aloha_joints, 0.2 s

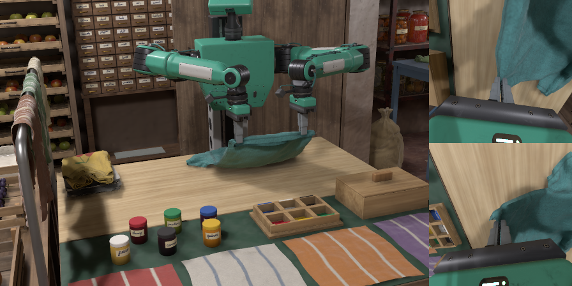R joints 106 25 -106 76 -77 82 -47, 705 -133 934, 6 0 -100, -99 -12 -6, 4. L joints 98 24 -93 81 94 -90 -27, 677 101 933, 6 1 -100, -99 -11 -6, 4. Torso joints 518. Base. Camera 2259 -485 1462, -93 16 -32, 18 98 -4
[1.712, 0.426, -1.616, 1.417, 1.634, -1.576, -0.468, 0.04, 1.846, 0.430, -1.848, 1.331, -1.339, 1.433, -0.828, 0.04, 0.518, 0.000, 0.000, 0.000]

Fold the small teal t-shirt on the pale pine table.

[1.666, 0.397, -1.627, 1.333, 1.596, -1.538, -0.522, 0.05, 1.791, 0.386, -1.854, 1.235, -1.362, 1.399, -0.874, 0.05, 0.518, 0.000, 0.000, 0.000]
